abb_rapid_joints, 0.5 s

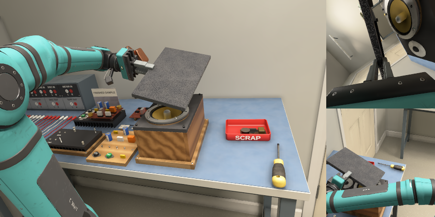R joints -16 -15 117 -72 107 38, 464 -94 282, -8 -97 -22, 36 18 -92, 14. Camera -232 -413 476, 84 36 -42, 33 -93 -15
MoveAbsJ [-16.2,-14.7,117.1,-72.1,107.2,37.7], vmax, fine, tool0;
g_MoveTo 14.2;

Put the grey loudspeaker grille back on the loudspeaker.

MoveAbsJ [-22.0,-14.7,130.1,-77.9,108.6,28.1], vmax, fine, tool0;
g_MoveTo 0.5;
